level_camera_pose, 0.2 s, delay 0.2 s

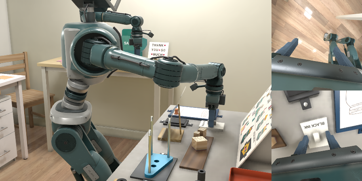R 307 448 1209, 0 100 0, 34 0 94, 54. L 7 288 1815, 0 100 0, 8 0 -100, 110. Base. Camera 473, 0 25 97, 100 0 0
R577612552500600500534500594054 L502572704500600500508500400110 B500500500

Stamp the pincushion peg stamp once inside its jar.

R577605552500600500534500594054
